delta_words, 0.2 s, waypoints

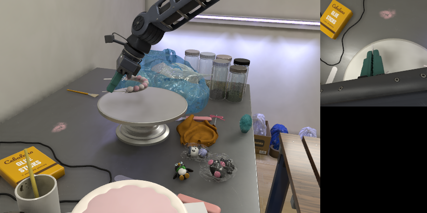R -150 325 849, -53 84 -7, -14 0 99, 2. Camera 510, 1 42 91, 100 -3 0

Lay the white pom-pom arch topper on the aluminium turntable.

R right 25 down 16 near 11 tipaway 0 close 2
